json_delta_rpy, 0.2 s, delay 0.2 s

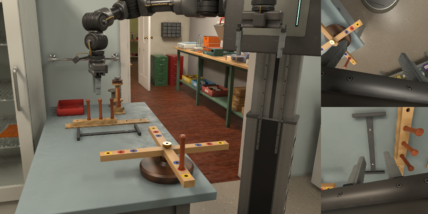R 311 -662 1013, 3 -2 -100, -58 -81 0, 39. L 317 0 1215, 0 0 -100, 0 100 0, 110. Base. Camera 1265 197 1300, -84 -48 -27, -50 87 1

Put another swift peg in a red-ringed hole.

{"right": {"position": {"x": -16.2, "y": -32.8, "z": -10.6}, "rotation": {"roll": 0.4, "pitch": 0.8, "yaw": -3.2}}}
